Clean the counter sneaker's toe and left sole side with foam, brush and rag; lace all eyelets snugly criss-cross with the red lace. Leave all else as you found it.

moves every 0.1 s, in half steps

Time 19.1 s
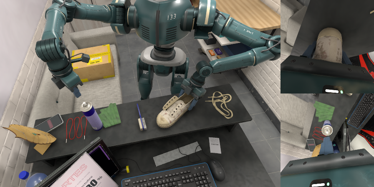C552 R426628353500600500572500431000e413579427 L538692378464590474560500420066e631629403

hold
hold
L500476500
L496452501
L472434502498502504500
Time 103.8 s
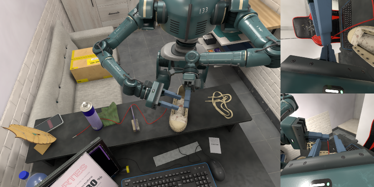C552 R526651353593520469469501405044e436640435 L532655351477540411524591535002e616618381

hold
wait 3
R506506498502498510500
R510514498505496518500
R513518498506496523500
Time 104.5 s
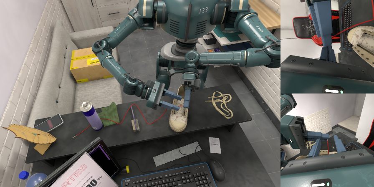C552 R527651353592524470470500405044e437637432 L531655351477540411525591535002e616618381

R510520500505496521500
R504518499504498512500
R500518500502498506500
hold
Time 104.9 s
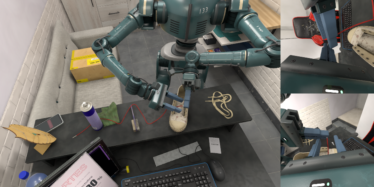C552 R529656353589537474472500404044e438634430 L532655351477540411525591535002e616618381

R500504500500500500500
hold
R500500500500500500460
R500498500500500500460
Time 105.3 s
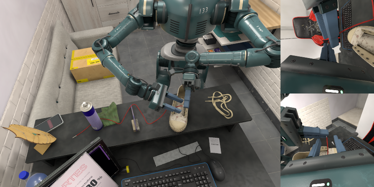C552 R529657353589537474472500404039e438634430 L532655351477540411525591535002e616618381

R500500500500500500461
R500500500
hold
hold
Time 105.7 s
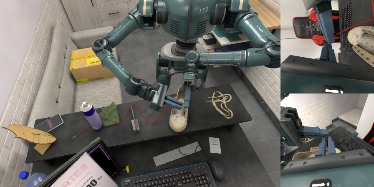C552 R528657353589537474472500404003e438634430 L532655351477540411525591535002e616618381

hold
hold
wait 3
L500500500500500500512
hold
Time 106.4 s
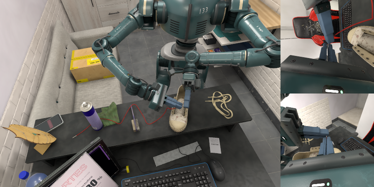C552 R528657353589537474472500404001e438634430 L532655351477540411524591535010e616618381

hold
hold
hold
hold
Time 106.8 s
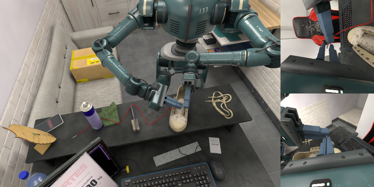C552 R528657353589537474472500404001e438634430 L532655351477540411524591535014e616618381

hold
hold
L510500498503500501496
L527498493504502502500
